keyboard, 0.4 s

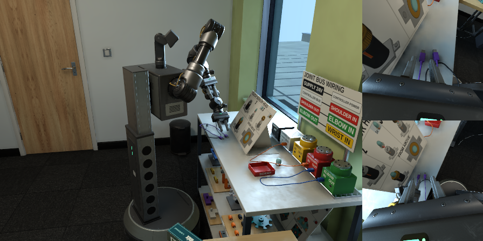R 196 523 1673, 37 83 -42, -74 0 -67, 40. L 272 758 1686, 21 61 -76, -96 -1 -27, 33. Base. Camera 1601, -1 38 93, 100 2 0

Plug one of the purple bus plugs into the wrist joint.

L> d6 f22 s22
